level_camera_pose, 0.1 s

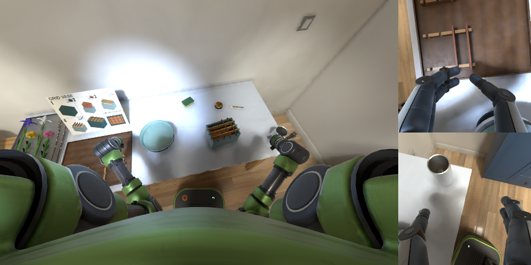R 446 692 285, 49 85 19, 50 -9 -86, 126, tips 0 -75 146, 12 74 147, -12 74 147. L -497 784 278, -33 94 -8, -2 8 100, 17, tips 0 18 146, 12 -16 147, -12 -16 147. Base. Camera 909, 0 88 48, 100 0 0
R612673321549585519550491414126t500500500i500500500m500500500 L376696320467594492498508600017t500500500i500500500m500500500 B500500500

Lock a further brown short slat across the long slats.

L362703313469594488487508599017t500501500i500501500
